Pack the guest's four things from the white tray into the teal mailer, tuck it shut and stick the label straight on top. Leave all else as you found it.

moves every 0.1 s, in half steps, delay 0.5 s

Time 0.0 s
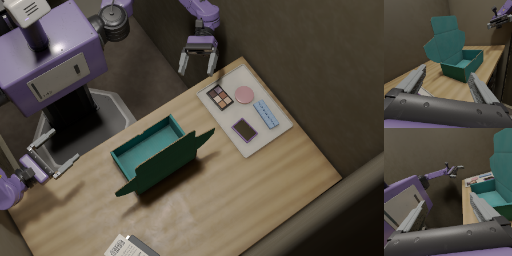C569 R423830363569507572571516431094e349767370 L520843428479507402411539522094e471835540

hold
R500496500 L500496500
R500488500e500488500 L500488500e500488500
R500476500e500476500 L500476500e500476500
R500462500e502460500 L500460500e500460500
R498448500e498452500 L500448500e500452500
R498436500e493444506 L500436500e500444500
R498434500e493442506 L498434500e500442500
R500440500e496444503 L498438500e500442500
R500444500e498446500 L500444500e500446500
R502448500e500448498 L500450500e500448500
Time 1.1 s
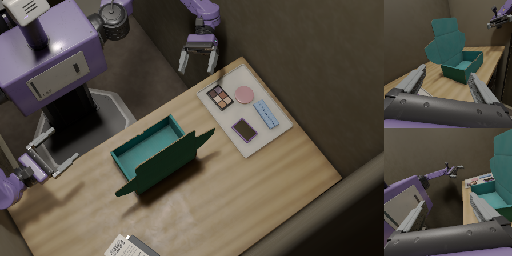C569 R423826363569507572571516431094e349763371 L520840428479507402411539522094e471832540

R500448500e500448500 L500448500e500448500
R500450500e502448500 L500450500e500448500
R498448500e500448500 L500446500e500448500
R500448500e502448498 L500448500e500448500
R500448500e500446498 L500448500e500448500
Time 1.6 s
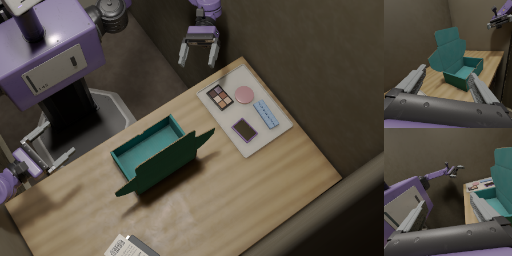C569 R423814363569507572571516431094e348752371 L520827428479507402411539522094e471820540

R500444500e500446500 L500446500e500446500
R500444500e500446500 L500446500e500446500
R500444500e500446500 L500444500e500446500
R500448500e502446500 L500446500e500446500
R500448500e502446500 L500448500e500446500
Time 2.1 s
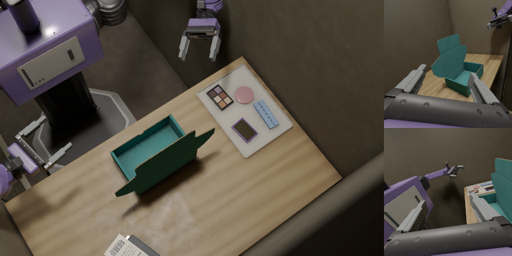C569 R423803363569507572571516431094e348741371 L520816428479507402411539522094e471809540

R500448500e502446500 L500448500e500446500
R500452500e504446497 L500452500e500446500
R500462500e507452493 L498462500e500452500
R498476500e507468494 L500476500e500466500
hold
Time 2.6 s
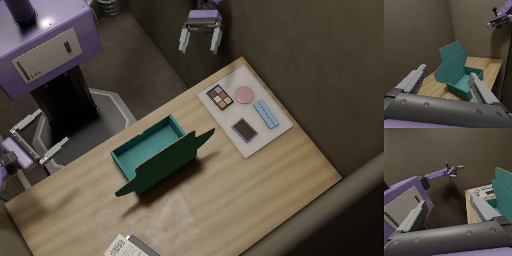C569 R423791363569507572571516431094e348730371 L520805428479507402411539522094e471798540

hold
hold
hold
L498498498
L499498496 B500500501
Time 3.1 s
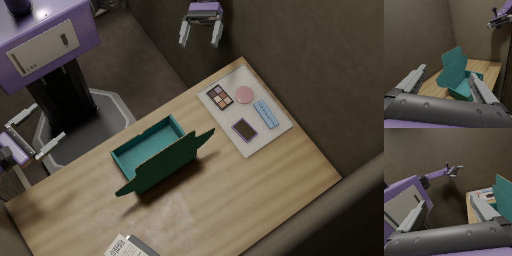C569 R423783363569507572571516431094e349720370 L520796428479507402411539522094e471788540

R502500500 L498498492 B499500504
R506500501500498500500 L502500489500502500500 B498500507
R509500504 L502500487 B497500511
R511498506500496500500 L503500483500502500500 B496500513
R511498506 L503500477500504500500 B495500516
R509498504500496500500 L504498469500506500500 B495500518
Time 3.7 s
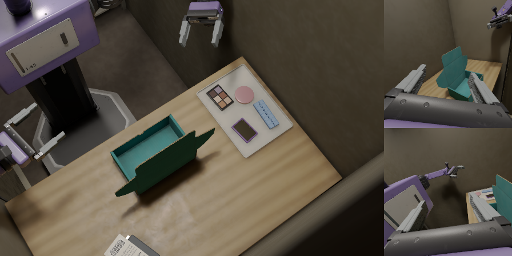C569 R423782363569507572571516431094e349719371 L520796428479507402411539522094e471787540

R507500505 L503498463500506500500 B495500520
R507500503 L503498454500506500500 B494500522
R507500503500498500500 L504500450500508500500 B493500523
R507500503 L503500446500510500500 B493500525
R505500503500498500500 L503500442500510500500 B493500525
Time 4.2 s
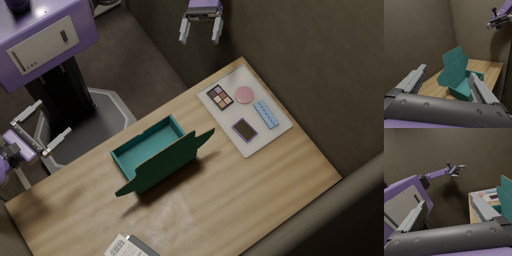C569 R427782366565507576574517435094e352719370 L520796431481507402410539520094e471787543

R504500501500498500500 L502500438500510500500 B493500525
L503500436500510500500 B493500525
L501498434500510500500 B493500525
L501498436500510500500 B493500524
R498500500 L500498437500510500500 B493500522
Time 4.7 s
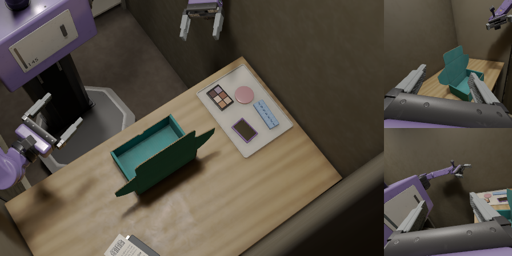C569 R433782373557507582580516443094e357720369 L521796434483507402410539518094e472787548

R496500499 L500500439500510500500 B494500520
R495500497500502500500 L500500441500510500500 B495500519
R495500495 L501500445500510500500 B496500517
R495500495 L500500451500510500500 B496500514
R493500495500502500500 L499500455500508500500 B497500511
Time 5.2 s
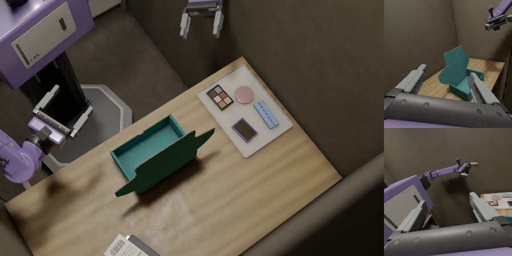C569 R438782379549507587585517450094e363720369 L521796435484507402410539518094e475787552

R491498494500504500500 L496500462500506500500 B497500508
R491500494 L496500468500504500500 B498500505
R490500492500504500500 L497500474500504500500
R491500494 L496498480
R493500493500504500500 L497500484500504500500
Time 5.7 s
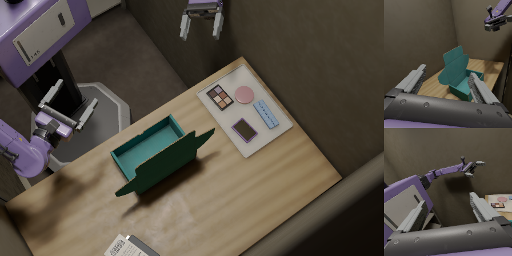C569 R440782384544507589588516455094e366720369 L521796434482507402410539519094e478787553

R495500495 L498500490
hold
hold
hold
hold
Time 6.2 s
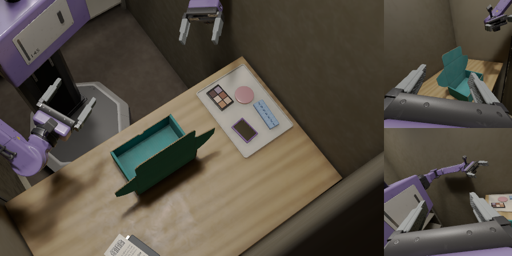C569 R438782384545507589588516455094e365719370 L520796430480507402410539521094e481787551

hold
R500504500500500502500
R500512500500502510500e500500500
R502526502498504521500e500500500
R502542502495506534500e500500500
R502560500493508546500e502500498
R499578496489512557500e502500498
